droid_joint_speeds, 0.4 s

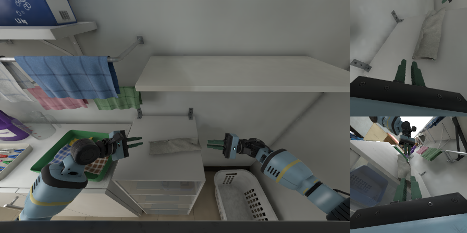R joints 46 45 -46 80 -30 62 -165, 476 -169 913, 10 100 0, 51 -5 86, 12. L joints 25 35 -15 122 56 -59 122, 478 171 934, 57 -63 -54, -80 -25 -55, 14. Torso joints 472. Base. Head 0 43. Camera 152 0 1398, 73 0 -68, 0 -100 0

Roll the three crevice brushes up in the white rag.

[0.00, 0.11, -0.01, 0.09, 0.04, -0.04, 0.20, 0.75, 0.00, 0.08, 0.08, 0.10, 0.10, -0.10, 0.08, 0.75, 0.000, 0.000, 0.000, 0.000, 0.00, 0.00]
